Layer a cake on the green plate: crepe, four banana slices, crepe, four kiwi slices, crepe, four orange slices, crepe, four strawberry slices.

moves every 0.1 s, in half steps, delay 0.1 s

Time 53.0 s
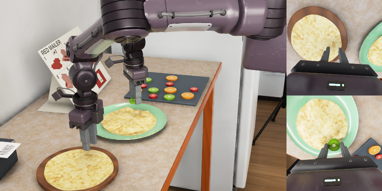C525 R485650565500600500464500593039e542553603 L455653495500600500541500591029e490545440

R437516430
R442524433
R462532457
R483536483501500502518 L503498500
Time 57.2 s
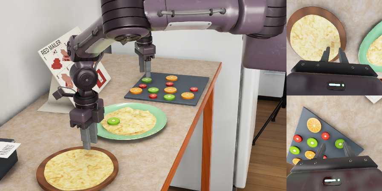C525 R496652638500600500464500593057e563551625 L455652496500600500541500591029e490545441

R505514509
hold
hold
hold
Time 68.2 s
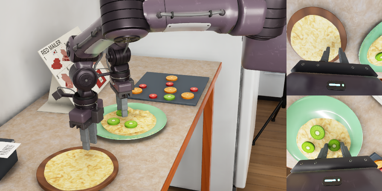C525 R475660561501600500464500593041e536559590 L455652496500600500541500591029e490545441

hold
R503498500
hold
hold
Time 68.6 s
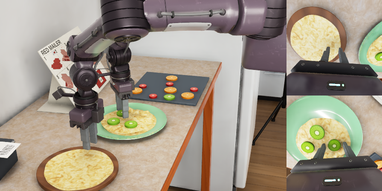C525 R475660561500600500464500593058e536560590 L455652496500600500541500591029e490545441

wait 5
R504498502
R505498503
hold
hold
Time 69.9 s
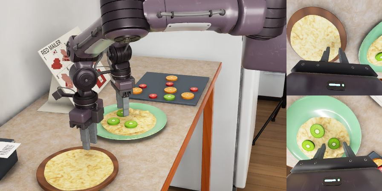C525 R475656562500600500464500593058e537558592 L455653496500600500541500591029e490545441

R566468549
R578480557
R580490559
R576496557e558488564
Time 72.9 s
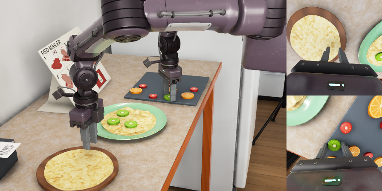C525 R518662596500600500464500593042e573556631 L455652496500600500541500591029e490546441

R502494499
R499474496
R494454489
R479450468
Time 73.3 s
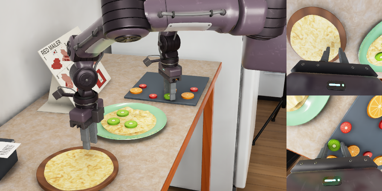C525 R518659596500600500464500593041e573555631 L455652496500600500541500591029e490546441

R463456445
R453472430e431494461
R449486425e428500453
R448494424e427502446
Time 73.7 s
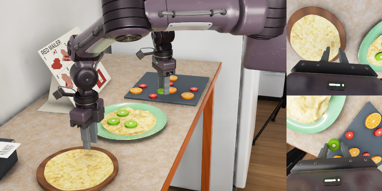C525 R511650585500600500464500593041e565552626 L455652496500600500541500591029e490545441

R449496425
R449500425
R450508427
R451518429498500501500
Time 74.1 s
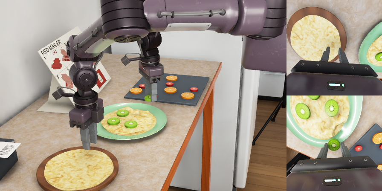C525 R499650568501600500464500593041e550553613 L455652496500600500541500591029e490546441

R458528436
R473538460
R490540485501500502516
R502526499e493510485
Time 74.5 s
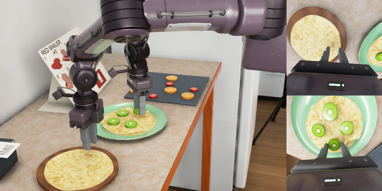C525 R490656555501600500464500593041e541558600 L455653495500600500541500591029e490546441

R504506502498500501500
hold
hold
hold
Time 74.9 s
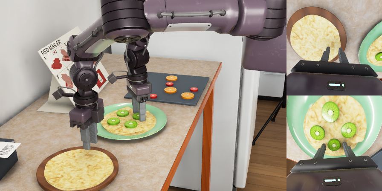C525 R490660554500600500464500593057e540560599 L455652496500600500541500591029e490546441

hold
hold
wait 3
R503498503
hold
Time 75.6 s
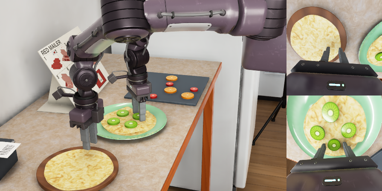C525 R489660554500600500464500593057e540560599 L455652496500600500541500591029e490546441

hold
hold
R508478509 L503520500
R513456523500500500506 L503540500
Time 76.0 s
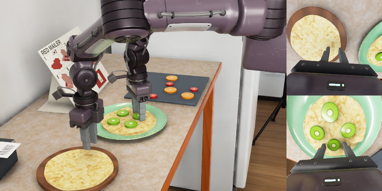C525 R490659555500600500464500593057e540559599 L455653496500600500541500591029e490546441

R523458553 L503536500
R533470581 L501522502
R542482595e549478563 L504510502
R542488598 L504502502500500500478
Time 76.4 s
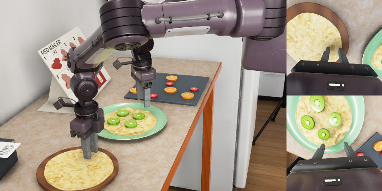C525 R494651568500600500464500593063e547555609 L455660495500600500540500591029e490550443

R540494596
R540496596
R539496598
R539498598
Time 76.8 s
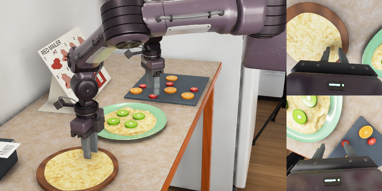C525 R503650590500600500464500593063e560551623 L455660496500600500540500591022e489550443

R540500596e555490532
R540500596e553488529 L503504497500500500497
R539498595e550492523
R539500595
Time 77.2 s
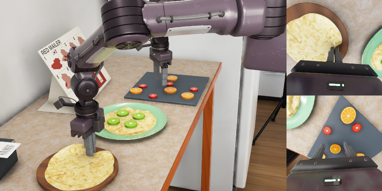C525 R511650612500600500464500593063e574549631 L455660496500600500540500591003e490550443

R539502595
R539504595
R539506595
R537512589
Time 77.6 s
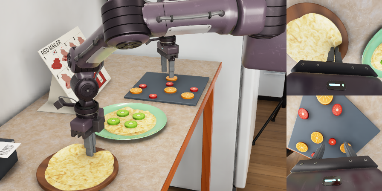C525 R519651634500600500464500593063e585549636 L455660496500600500540500591003e490550443

R525520562
R513522531
R505514509
hold
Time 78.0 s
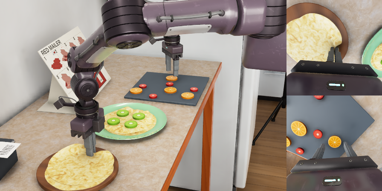C525 R524655646500600499464501593063e589551637 L455660496500600500540500591003e490550443

hold
hold
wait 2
Re493492498
R499498496
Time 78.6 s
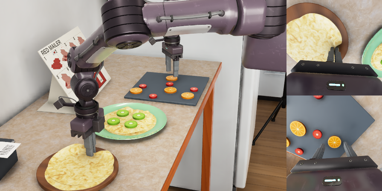C525 R524655646500600500464500593063e589551637 L455660496500600500540500591003e489550443

R499498493
hold
hold
R502498499
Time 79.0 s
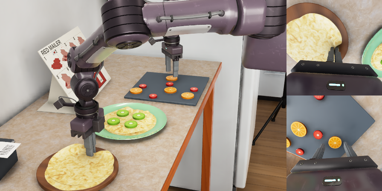C525 R524655646500600500464500593063e589551636 L455660496500600500540500591003e489550443

L504490499
L505460503
L505430509e502462496
L509416514e503454497
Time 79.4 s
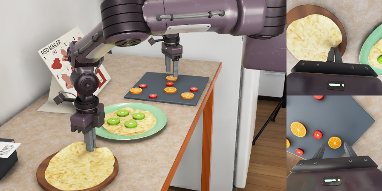C525 R523656646500600500464500593063e589551636 L455654497500600500541500591003e490548442

L514416517e503462503
L515414524e502466509
L515414531e503462516
L522414542e502462524
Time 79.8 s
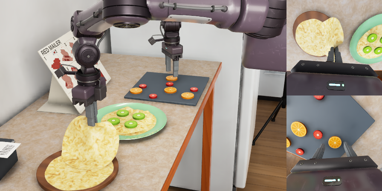C525 R524655646500600500464500593063e589550636 L458635502500600500540500591003e491539441

L526422551e501466536
L531440563e499466550
L533468566e500470560
R502498499 L531506563e497492562
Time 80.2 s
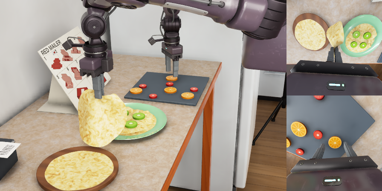C525 R523655646500600500464500593063e589551636 L463620515500600500540500591003e491530448

L528536560e493516560
L528542560e493526560
L532536564e497526565
L536532566e501526567
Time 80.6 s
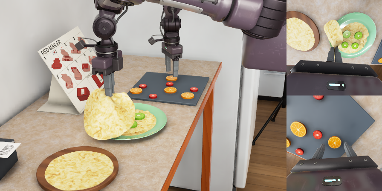C525 R523655646500600500464500593063e589551636 L469627529500600499540500591003e490531461

L536534569e503532570
L535542567e506540570
L531548563
L528552560
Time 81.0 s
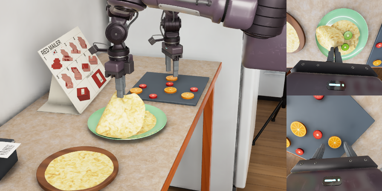C525 R524655646500600500464500593063e589550636 L477636545500600499540500591003e491538475

L531550560
L532544561
L532536561
L530530558
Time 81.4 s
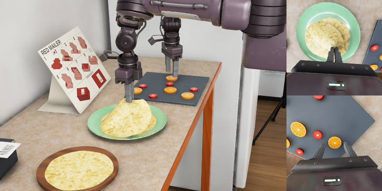C525 R523655646500600500464500593063e589550636 L483647559500600499540500591003e495547490

L523528543
L511534517
L501538494
L494534484
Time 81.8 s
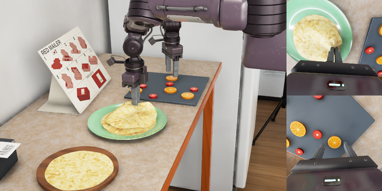C525 R524656646500600500464500593063e589550636 L486655567500600499540500591003e500554501

L496524485501500502510
L500510490500500500506
hold
hold
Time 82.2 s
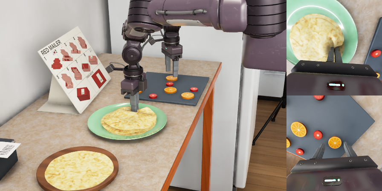C525 R523655646500600500464500593063e589550636 L485659565500600500540500591003e500557500

hold
hold
hold
hold
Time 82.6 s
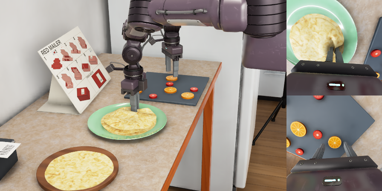C525 R524655646500600500464500593063e589550636 L486659565500600500541500591008e500557500

L502498499501500502505
L503498500
L504498502500500500513
L507498505
L508498506500500500509
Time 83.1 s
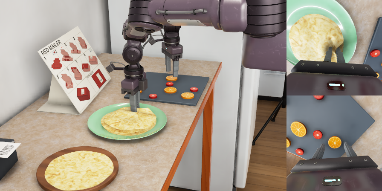C525 R524655646500600500464500593063e589550636 L486659566500600500541500591021e501557500

L506498508
L505498503
L504500499
hold
